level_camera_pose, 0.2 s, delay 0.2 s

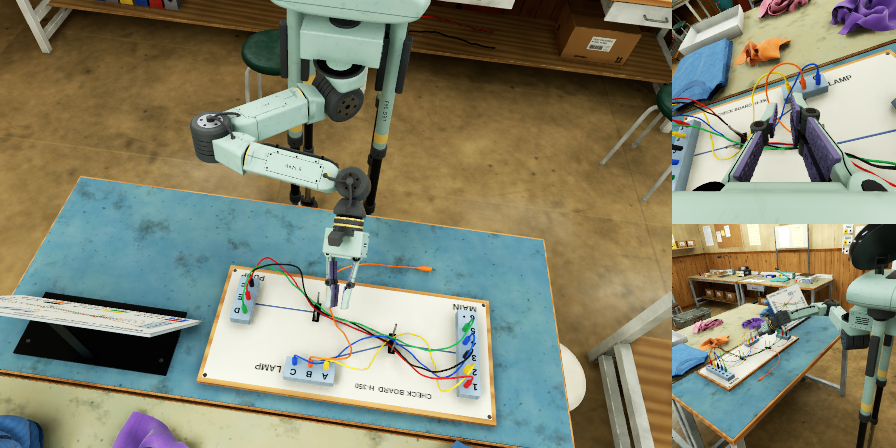R 56 918 453, -10 54 -83, -92 27 29, 17. Base. Camera 1860, 4 82 58, 100 -5 0
R514730363490554417408527529017 B500500500

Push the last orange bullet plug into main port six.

R526729378504583444422537550017
